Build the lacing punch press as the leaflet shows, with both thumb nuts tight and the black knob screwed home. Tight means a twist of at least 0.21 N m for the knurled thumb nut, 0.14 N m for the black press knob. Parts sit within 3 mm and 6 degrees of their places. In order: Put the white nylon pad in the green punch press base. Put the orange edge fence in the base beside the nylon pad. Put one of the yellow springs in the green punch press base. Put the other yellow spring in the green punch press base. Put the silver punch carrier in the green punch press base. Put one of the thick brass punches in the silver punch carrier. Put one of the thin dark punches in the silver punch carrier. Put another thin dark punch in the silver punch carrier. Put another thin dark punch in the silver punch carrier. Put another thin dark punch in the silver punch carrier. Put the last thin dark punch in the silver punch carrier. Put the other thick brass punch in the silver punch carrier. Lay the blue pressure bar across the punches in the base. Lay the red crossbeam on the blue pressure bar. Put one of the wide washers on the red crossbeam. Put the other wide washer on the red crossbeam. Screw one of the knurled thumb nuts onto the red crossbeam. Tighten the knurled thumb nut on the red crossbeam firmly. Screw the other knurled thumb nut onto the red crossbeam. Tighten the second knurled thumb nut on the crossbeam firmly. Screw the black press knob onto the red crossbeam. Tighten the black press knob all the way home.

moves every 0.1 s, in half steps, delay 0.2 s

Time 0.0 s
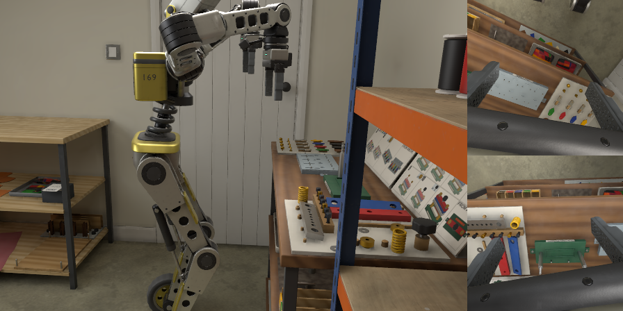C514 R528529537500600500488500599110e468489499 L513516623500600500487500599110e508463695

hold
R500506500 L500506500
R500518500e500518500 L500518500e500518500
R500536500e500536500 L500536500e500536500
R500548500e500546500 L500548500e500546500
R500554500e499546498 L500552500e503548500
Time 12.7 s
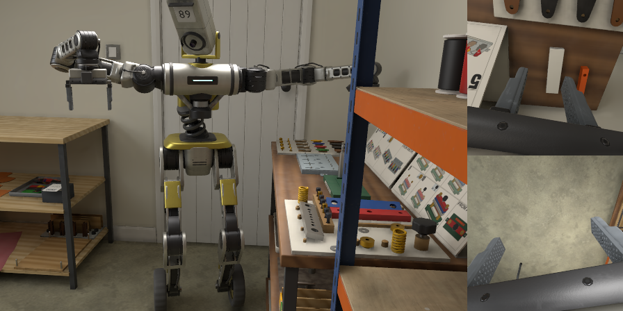C514 R383546586500600500598500518110e342508643 L644568675500600500518500598044e584521715

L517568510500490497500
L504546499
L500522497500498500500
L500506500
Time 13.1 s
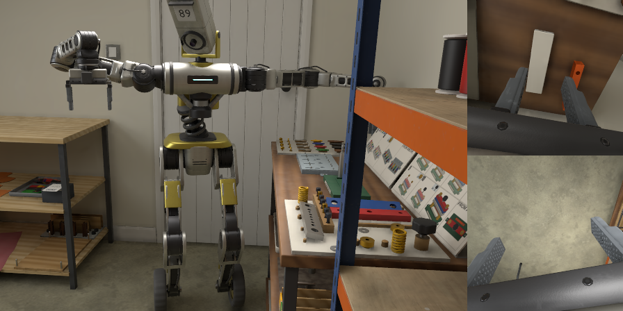C514 R383546586500600500598500518110e342507643 L652583681500600500508500600044e586524712

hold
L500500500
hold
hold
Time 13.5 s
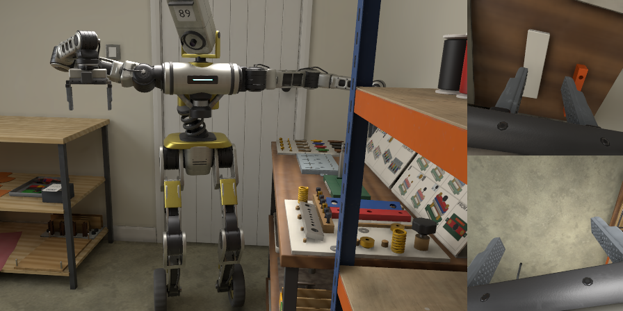C514 R383546586500600500598500518110e342507643 L652585681500600500507500600044e587525712

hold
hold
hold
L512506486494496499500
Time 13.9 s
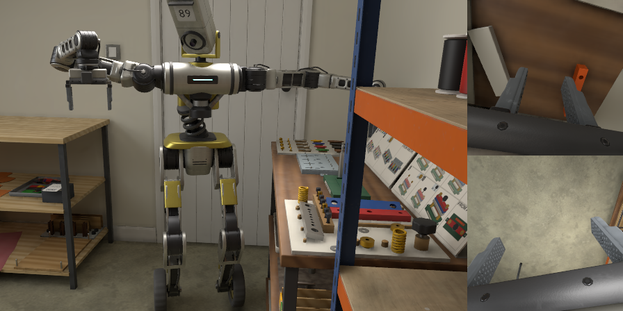C514 R383546586500600500598500518110e342507643 L652585681500600500507500600044e587525712

L525512473490494500500
L535518463486492500500
L540520460483490500500
L537520459483490500500
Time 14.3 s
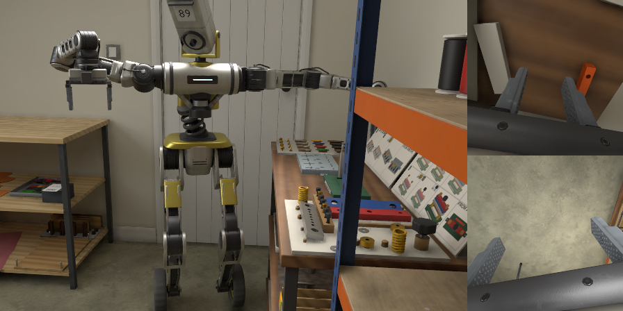C514 R383546586500600500598500518110e342507643 L654587678500600496505504600044e588525709

L530518459486492500500
L519516465492494499500e515508465
L510516469497496500500e507506475
Re501498502 L503516476e503506483
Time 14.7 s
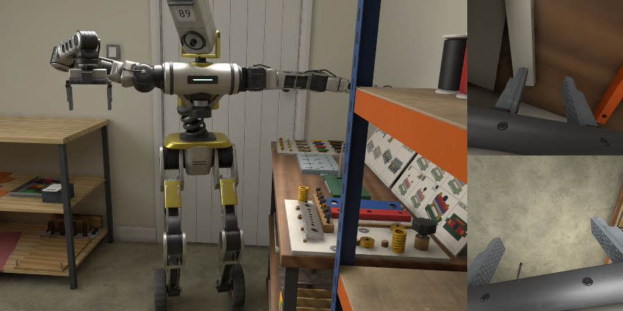C514 R383546586500600500598500518110e342507643 L662591670500599484498516599044e593527698

L499516481
L499516488
L499516496
L500510497
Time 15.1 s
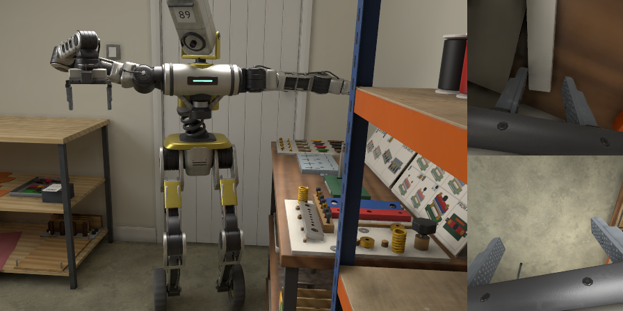C514 R383546586500600500598500518110e342507643 L663594664500599483496517598044e594528693

hold
hold
hold
L498500501499500498483
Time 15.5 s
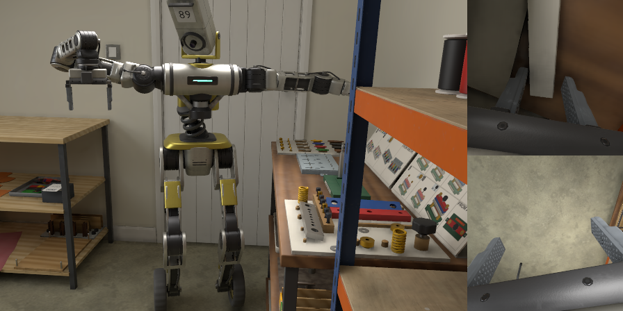C514 R383546586500600500598500518110e342507643 L663597663500599483496517598044e595528692

hold
hold
hold
L500500500
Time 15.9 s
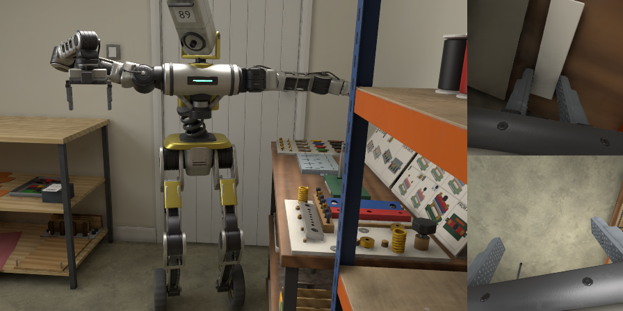C514 R383546586500600500598500518110e342507643 L663597664501598483496517598030e594528693

L500500510501500502496
L499500523
L496500532
L495500538
L496498539
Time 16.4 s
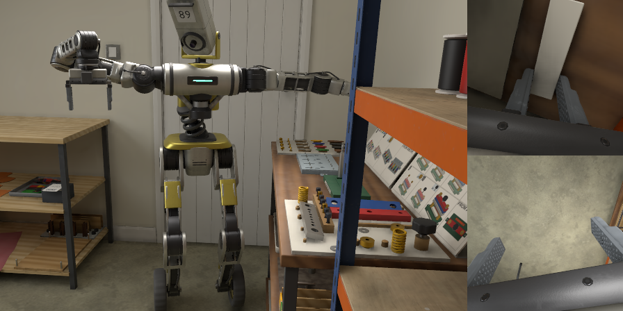C514 R383546586500600500598500518110e342507643 L663597666501599483496517599030e594528694

L495498538
L496498532
L496500525
L498500514
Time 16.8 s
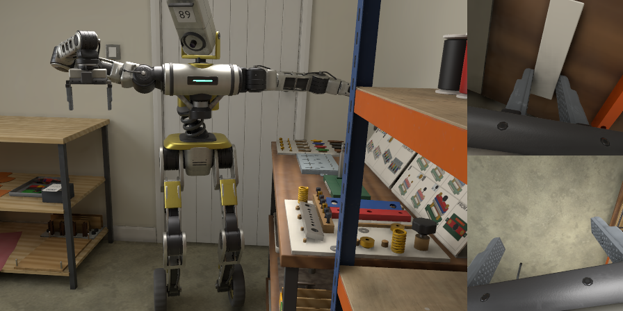C514 R383546586500600500598500518110e342507643 L662596674501599483496517599030e593528699

L499500506500500500513
hold
hold
hold
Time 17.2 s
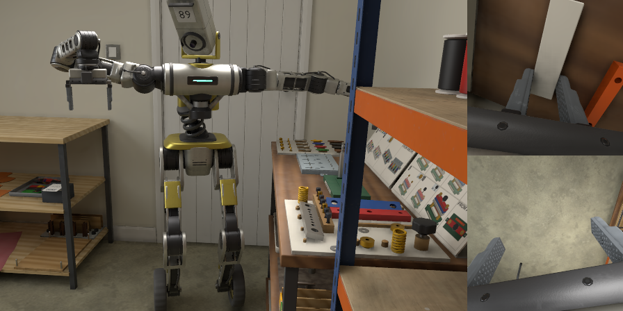C514 R383546586500600500598500518110e342507643 L661596677501599483496517598035e592528701

L499500498
L489502498506500501500
L477502499513500501500
L470500499516500501500
L468498500517500500500
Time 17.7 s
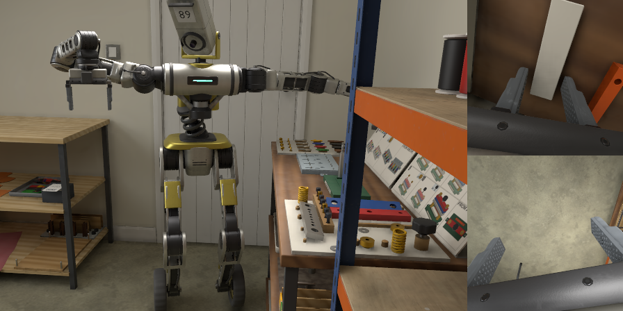C514 R383546586500600500598500518110e342507643 L661596677501599484496516599043e591528702

L470500499514500500500
L473500500513500501500
L483500500508500501500
hold
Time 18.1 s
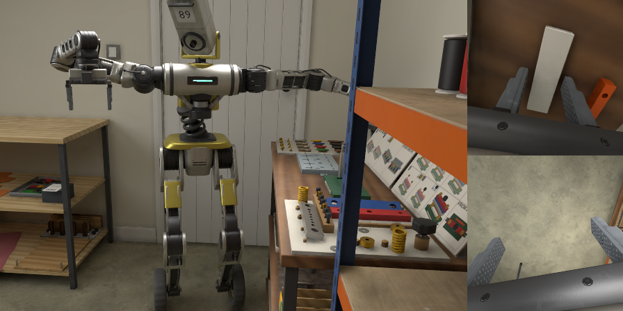C514 R383546586500600500598500518110e342507643 L654597677501600496496504600043e589525707

hold
hold
L502500499500500500460
L500500500500500500460
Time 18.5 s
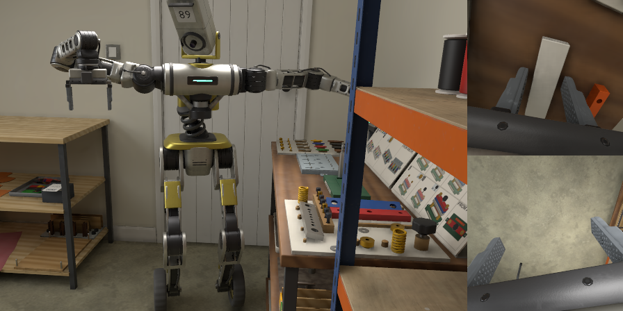C514 R383546586500600500598500518110e342507643 L652597677500600500496500600043e589525708

L500500500500500500462
hold
L500498500
L500484503e499502508
L500464507e494502512
